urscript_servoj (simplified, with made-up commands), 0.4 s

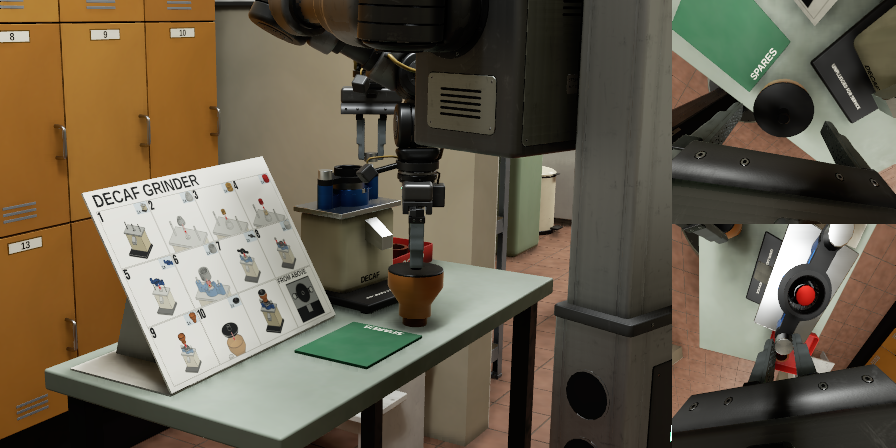R joints 111 10 -122 96 -60 18 -143, 534 -108 255, 0 0 -100, 67 74 0, 24. L joints 93 -12 -118 116 -63 -10 -98, 314 -12 124, 0 0 -100, 73 -68 0, 110. Torso joints 793. Base. Camera -814 1095 510, 75 -62 -21, -64 -77 0
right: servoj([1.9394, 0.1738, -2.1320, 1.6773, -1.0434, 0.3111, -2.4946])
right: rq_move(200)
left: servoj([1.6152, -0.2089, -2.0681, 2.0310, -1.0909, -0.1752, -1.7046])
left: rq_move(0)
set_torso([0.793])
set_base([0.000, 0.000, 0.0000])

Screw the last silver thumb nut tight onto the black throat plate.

right: servoj([1.9212, 0.1727, -2.1383, 1.6712, -1.0352, 0.2973, -2.4978])
right: rq_move(222)
set_base([0.000, 0.000, 0.0001])
